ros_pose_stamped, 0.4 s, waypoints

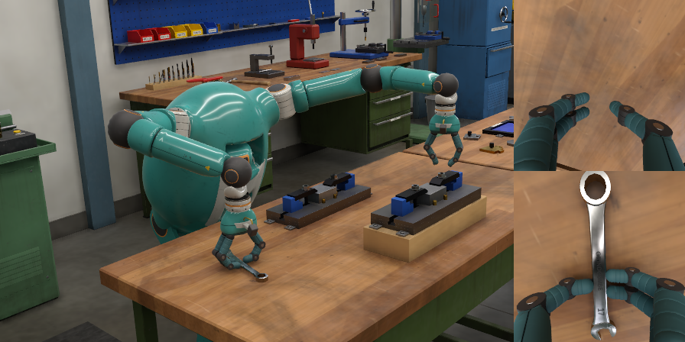R 527 -397 -3, -1 -1 -100, -26 -97 1, 14, tips 0 -16 126, 12 16 128, -12 16 128. L 601 413 80, 0 -1 -100, -92 -39 0, 28, tips 0 23 145, 12 -22 146, -12 -22 147. Base. Camera 1601 -1388 665, -68 67 -28, 71 70 -5
right_pose: {position: {x: 0.5269, y: -0.3972, z: -0.0031}, orientation: {x: 0.992, y: -0.129, z: -0.003, w: 0.007}}
right_gripper: {position: 0.0145}
right_thumb: {thumb_x: 0.0000, thumb_y: -0.0158, thumb_z: 0.1257}
right_index: {index_x: 0.0115, index_y: 0.0158, index_z: 0.1279}
right_middle: {middle_x: -0.0115, middle_y: 0.0158, middle_z: 0.1278}
left_pose: {position: {x: 0.6008, y: 0.4131, z: 0.0798}, orientation: {x: 0.833, y: -0.553, z: 0.002, w: 0.004}}
left_gripper: {position: 0.0279}
left_thumb: {thumb_x: 0.0000, thumb_y: 0.0232, thumb_z: 0.1453}
left_index: {index_x: 0.0115, index_y: -0.0219, index_z: 0.1462}
left_middle: {middle_x: -0.0115, middle_y: -0.0215, middle_z: 0.1465}
base: {forward: 0.0000, left: 0.0000, turn_left: 0.000}

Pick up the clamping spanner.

right_pose: {position: {x: 0.5270, y: -0.3969, z: 0.0101}, orientation: {x: 0.992, y: -0.125, z: -0.003, w: 0.007}}
right_gripper: {position: 0.0000}
right_thumb: {thumb_x: 0.0000, thumb_y: -0.0071, thumb_z: 0.1239}
right_index: {index_x: 0.0115, index_y: 0.0078, index_z: 0.1263}
right_middle: {middle_x: -0.0115, middle_y: 0.0079, middle_z: 0.1263}
left_pose: {position: {x: 0.6008, y: 0.4132, z: 0.0801}, orientation: {x: 0.833, y: -0.553, z: 0.002, w: 0.004}}
left_gripper: {position: 0.0280}
left_thumb: {thumb_x: 0.0000, thumb_y: 0.0234, thumb_z: 0.1453}
left_index: {index_x: 0.0115, index_y: -0.0213, index_z: 0.1461}
left_middle: {middle_x: -0.0115, middle_y: -0.0219, middle_z: 0.1466}
